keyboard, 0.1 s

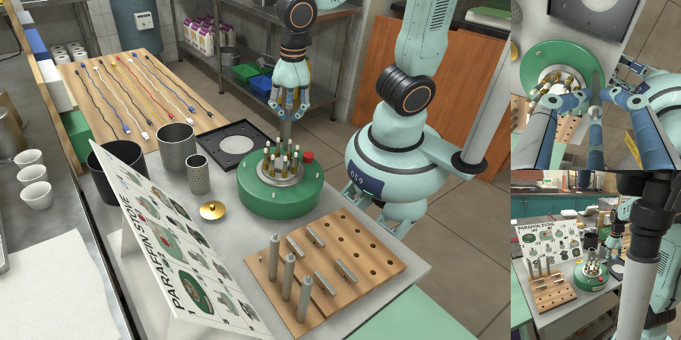R 87 439 754, 0 100 0, 92 0 39, 13, tips 0 -14 146, 12 7 146, -13 7 146. Base. Camera 627, 0 64 77, 100 0 0

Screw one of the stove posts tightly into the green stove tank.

> x13 thumb 0 -2 1 index 2 2 2 middle -2 2 1
